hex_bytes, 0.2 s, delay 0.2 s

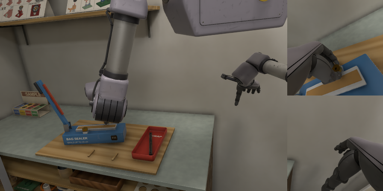R 436 398 961, 2 94 34, 68 -26 69, 96, tips 15 -12 123, 26 105 124, 5 106 125, -16 106 122, -40 102 103. L -234 470 975, -1 100 0, 7 0 -100, 19, tips 15 -29 124, 22 -63 125, 5 -64 125, -12 -42 56, -28 -40 51. Base. Camera 570, -3 34 94, 100 9 0

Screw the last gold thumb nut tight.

8008008008008008000008008008008008008008008008008008008008008008007F57FB8037F37EED31F51800800800800800800800800800800800800800800800800800800
